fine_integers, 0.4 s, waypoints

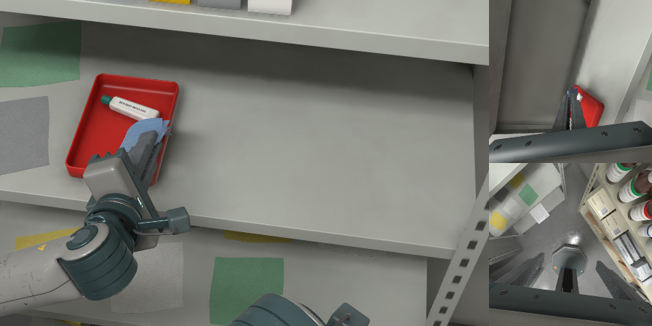R 441 43 271, 0 0 -100, 0 -100 0, 128. L 630 542 115, 67 67 -32, 8 -49 -87, 5. Camera 305 -107 997, 37 49 -79, 80 -59 1
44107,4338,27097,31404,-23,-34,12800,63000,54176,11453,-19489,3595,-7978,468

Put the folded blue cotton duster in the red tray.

44075,4379,27114,31409,-23,-12,12800,60700,62392,11383,-20351,2588,-8385,0
